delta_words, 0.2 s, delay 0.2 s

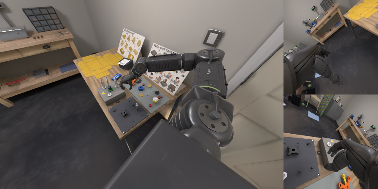R -99 448 448, -2 100 1, -99 -3 12, 29, tips 12 18 105, 20 60 105, 5 60 105, -8 34 55, -18 33 50. L -468 252 71, 0 100 0, 74 0 -67, 81, tips 13 10 103, 18 -89 104, 3 -90 105, -11 -90 102, -24 -88 86. Base. Head -48 49. Camera 594, 0 75 66, 100 0 0

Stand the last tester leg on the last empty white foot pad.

R right 63 down 26 near 71 tipright 1 open 1t500500500i500500500m500500500r500500499l500500499 L right 0 tipaway 0 B500500500 E500500
